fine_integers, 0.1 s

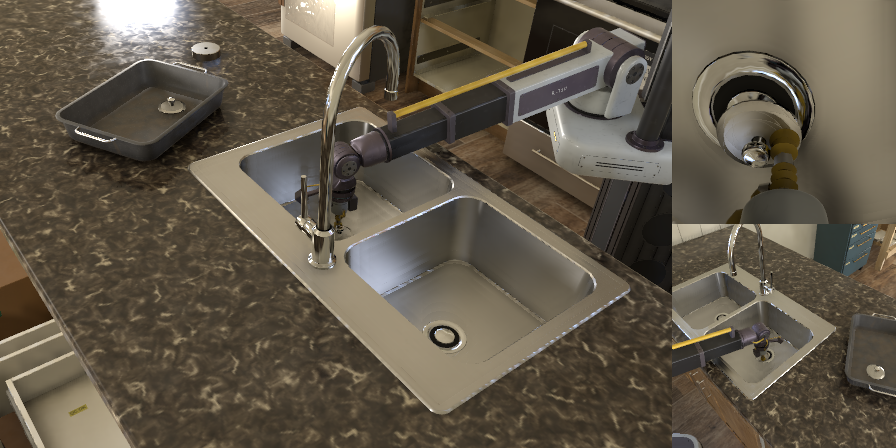R 664 421 6, 0 0 -100, 57 -82 0, 0. Camera 540 1726 1056, 8 -78 -62, -99 -14 5
66436,42142,564,-29974,-9313,-9,0

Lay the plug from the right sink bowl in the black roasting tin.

66509,42027,1655,-29973,-9306,-4,0
